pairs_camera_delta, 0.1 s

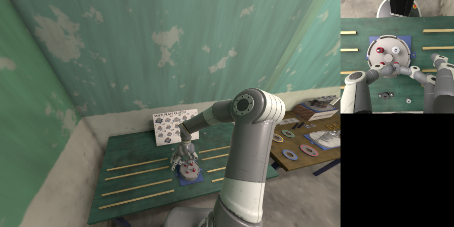R 105 340 801, 4 91 41, -99 9 -10, 12, tips 0 -21 157, 30 95 176, 0 15 160, -30 95 176. Base. Camera 864, 0 -78 -63

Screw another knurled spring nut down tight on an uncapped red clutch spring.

position x=+1 y=+0 z=+1 rotation rx=+5.0 ry=+16.8 rz=+13.5 grip=-12 thumb thumb_x=+0 thumb_y=+3 thumb_z=-2 index index_x=+0 index_y=+0 index_z=+0 middle middle_x=+0 middle_y=-6 middle_z=-2 ring ring_x=+0 ring_y=+0 ring_z=+0 | base forward=+0 left=+0 turn_left=+0.0
